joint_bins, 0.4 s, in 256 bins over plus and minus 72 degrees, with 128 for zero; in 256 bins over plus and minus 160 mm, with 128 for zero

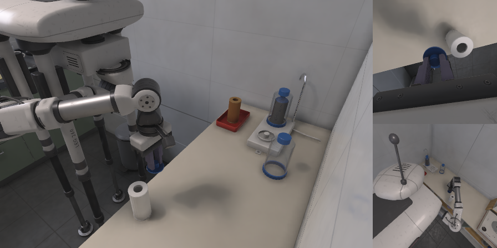R joints 95 100 -70 133 -68 97 -133, 530 -144 177, 0 1 -100, -10 -100 -1, 20. Torso joints 605. Base. Camera 872 -501 658, -44 69 -58, 84 54 0

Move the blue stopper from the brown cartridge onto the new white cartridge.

134 126 130 125 128 131 120 0 128 128 128 128
